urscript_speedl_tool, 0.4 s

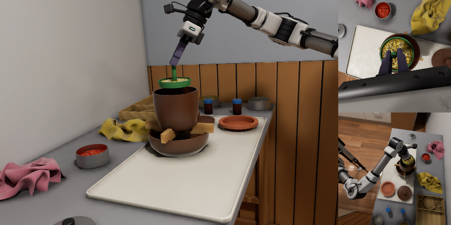R 8 86 900, -51 86 -2, -4 0 100, 13. Camera 375, -2 26 96, 100 8 0

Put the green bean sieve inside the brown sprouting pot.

speedl(in_tool([-0.007, 0.009, 0.012, 0.00, 0.00, 0.00]), a=5)
rq_move(254)
